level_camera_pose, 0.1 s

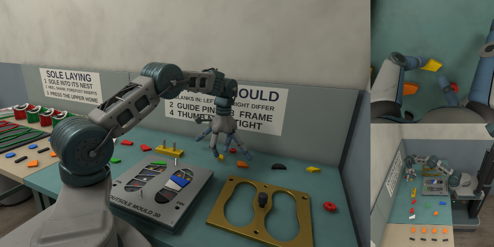R 148 415 818, 0 100 0, 67 0 74, 39, tips 0 -29 157, 124 0 138, 0 29 157, -124 0 138. Base. Camera 450, 0 34 94, 100 0 0
R537604455500600500567500574039t500500500i500500500m500500500r500500500 B500500500

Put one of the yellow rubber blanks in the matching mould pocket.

R537606455500600500567500574032t500503499i499500501m500496499
